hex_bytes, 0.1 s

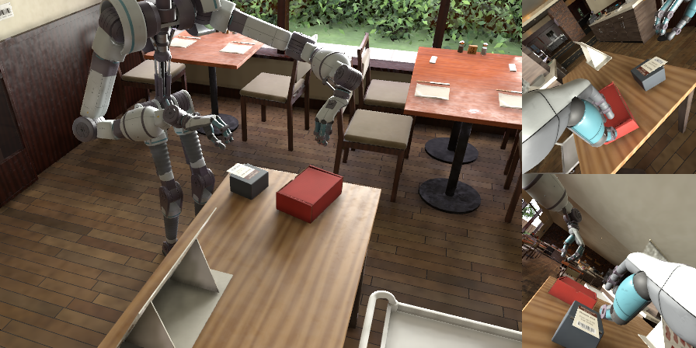R -156 932 1672, 62 65 -44, 52 -76 -38, 35, tips 21 30 153, 30 86 154, 6 86 154. L 240 910 1657, -1 100 0, 59 0 81, 20, tips 21 -38 154, 30 -78 155, 6 -78 155. Base. Camera 1111, -1 54 84, 100 1 0

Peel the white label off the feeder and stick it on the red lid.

7F07548558007EA811B4D800800800800800800800800800800800800800800800D49800800800800800800800800800800800800
